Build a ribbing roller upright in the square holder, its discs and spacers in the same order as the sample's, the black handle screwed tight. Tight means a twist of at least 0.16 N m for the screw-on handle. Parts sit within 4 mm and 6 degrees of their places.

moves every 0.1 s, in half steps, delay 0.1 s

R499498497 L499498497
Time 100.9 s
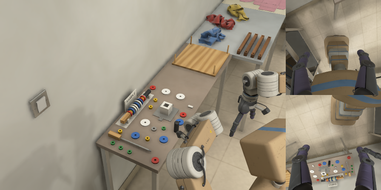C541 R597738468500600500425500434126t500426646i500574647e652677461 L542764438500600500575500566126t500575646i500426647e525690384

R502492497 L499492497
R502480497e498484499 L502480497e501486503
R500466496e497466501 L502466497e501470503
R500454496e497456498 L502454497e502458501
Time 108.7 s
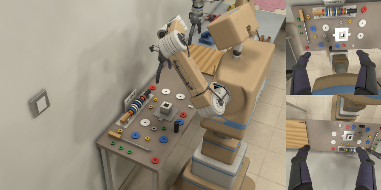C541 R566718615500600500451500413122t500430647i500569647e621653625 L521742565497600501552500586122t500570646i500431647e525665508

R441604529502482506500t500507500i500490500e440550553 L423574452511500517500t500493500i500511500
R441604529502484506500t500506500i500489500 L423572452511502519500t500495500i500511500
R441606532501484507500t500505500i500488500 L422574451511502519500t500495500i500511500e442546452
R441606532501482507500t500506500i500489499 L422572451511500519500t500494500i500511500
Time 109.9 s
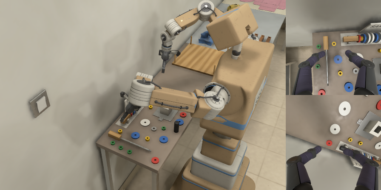C541 R526786636491600501486500401053t500462639i500532631e583694642 L469791537461589525553500585052t500540646i500471647e494700473

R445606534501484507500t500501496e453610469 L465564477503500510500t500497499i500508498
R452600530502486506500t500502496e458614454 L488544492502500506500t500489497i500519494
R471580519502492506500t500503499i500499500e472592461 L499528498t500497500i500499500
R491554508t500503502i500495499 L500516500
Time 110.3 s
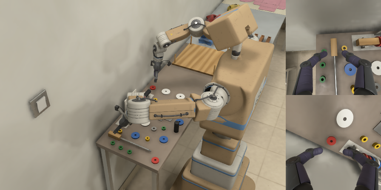C541 R514809643488599500497499400048t500466632i500531630e574717636 L461805532455585528553500585034t500530645i500479645e492714467

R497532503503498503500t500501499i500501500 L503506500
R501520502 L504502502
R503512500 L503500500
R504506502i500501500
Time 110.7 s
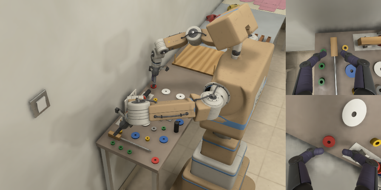C541 R512818644487599500499500400045t500468631i500530630e572725632 L461808532455585528553500585037t500527646i500474647e492716467

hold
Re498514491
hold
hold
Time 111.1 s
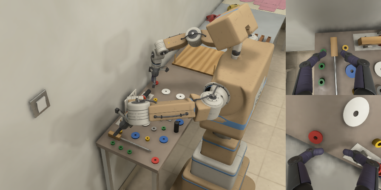C541 R511819644486599500499500400046t500468630i500531630e572727632 L461808532455585528553500585038t500527646i500473647e492716467

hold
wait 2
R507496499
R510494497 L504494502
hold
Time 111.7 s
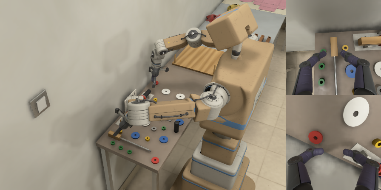C541 R511819644486599501499500400046t500468630i500531630e572727632 L461808532455585528553500585038t500527646i500473647e492716467

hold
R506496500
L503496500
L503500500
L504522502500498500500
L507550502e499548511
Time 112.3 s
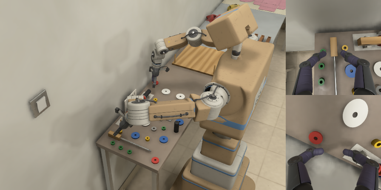C541 R512818644486599501499500400046t500468630i500531630e572726633 L461808532455585528553500585038t500527646i500473647e492716467

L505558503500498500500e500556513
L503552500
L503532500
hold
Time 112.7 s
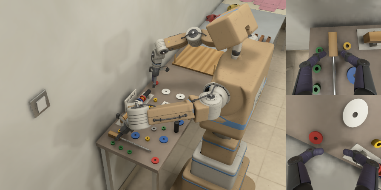C541 R512818644486599501499500400046t500468630i500531630e572726633 L461820533455585527551500586038t500527646i500473647e492725469

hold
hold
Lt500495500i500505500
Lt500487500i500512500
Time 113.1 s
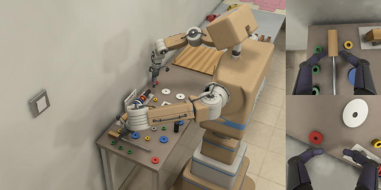C541 R512818644486599501499500400046t500468630i500531630e572726633 L461821533455585527551500586038t500527646i500473647e492726469

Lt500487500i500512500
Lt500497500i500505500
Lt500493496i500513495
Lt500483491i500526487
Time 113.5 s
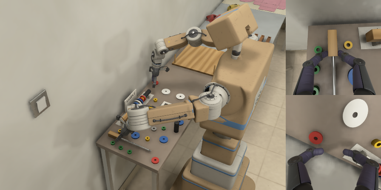C541 R512818644486599501499500400046t500468630i500531630e572726633 L461821533455585527551500586023t500519647i500480648e492726469

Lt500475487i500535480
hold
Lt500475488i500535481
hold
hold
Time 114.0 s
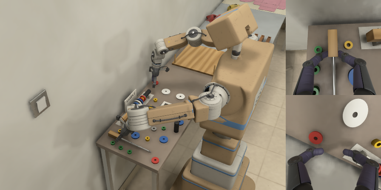C541 R512818644486599501499500400046t500468630i500531630e572726633 L461821533455585527551500586019t500518645i500482646e492726469

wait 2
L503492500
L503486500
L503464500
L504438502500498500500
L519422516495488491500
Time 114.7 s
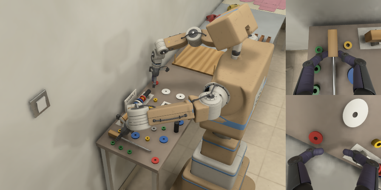C541 R512818644486599501499500400046t500468630i500531630e572726633 L461818533455585528551499586019t500518645i500482646e492724468

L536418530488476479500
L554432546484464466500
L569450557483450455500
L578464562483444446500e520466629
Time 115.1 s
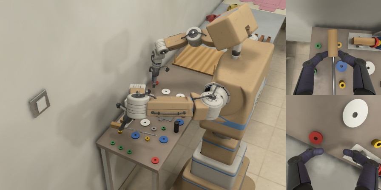C541 R512818644486599500499500400046t500468630i500531630e572726633 L468803538464592516538498593019t500518645i500482646e491714479

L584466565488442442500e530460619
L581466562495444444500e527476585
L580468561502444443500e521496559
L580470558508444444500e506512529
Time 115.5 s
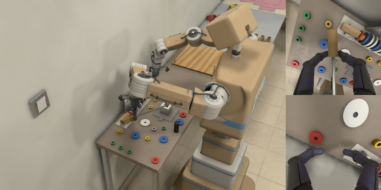C541 R512818644486599500499500400046t500468630i500531630e572726633 L485797551500600501497499600019t500518645i500482646e496707501

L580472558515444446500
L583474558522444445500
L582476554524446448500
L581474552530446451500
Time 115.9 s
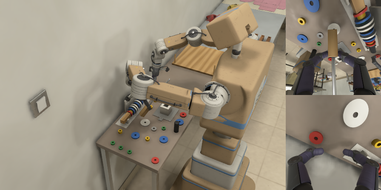C541 R512818644486599500499500400046t500468630i500531630e572726633 L503792564536592518457499590019t500518645i500482646e495713500

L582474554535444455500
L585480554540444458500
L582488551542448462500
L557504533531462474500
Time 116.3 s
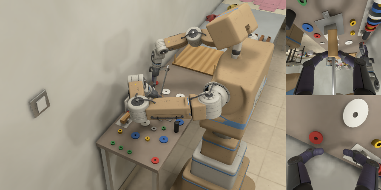C541 R512818644486599500499500400046t500468630i500531630e572726633 L520787577548569554426499567019t500518645i500482646e492731483

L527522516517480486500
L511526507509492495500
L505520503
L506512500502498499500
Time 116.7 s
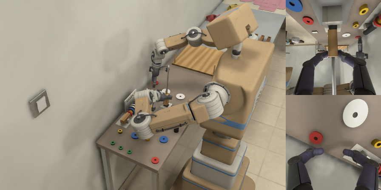C541 R512818644486599500499500400046t500468630i500531630e572726632 L528790582544554572415500552019t500518645i500482646e496745476

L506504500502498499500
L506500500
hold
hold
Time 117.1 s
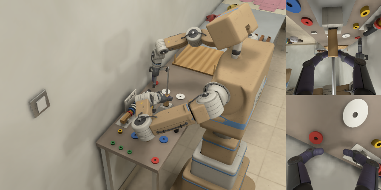C541 R512818644486599500499500400046t500468630i500531630e572726632 L528792582543553573414500551019t500518645i500482646e497747476

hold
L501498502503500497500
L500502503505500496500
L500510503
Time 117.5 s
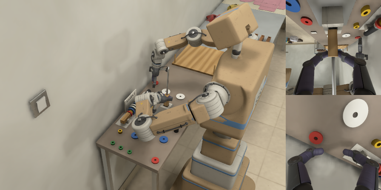C541 R512818644486599500499500400046t500468630i500531630e572726632 L528793583544552574414500551019t500518645i500482646e497747476

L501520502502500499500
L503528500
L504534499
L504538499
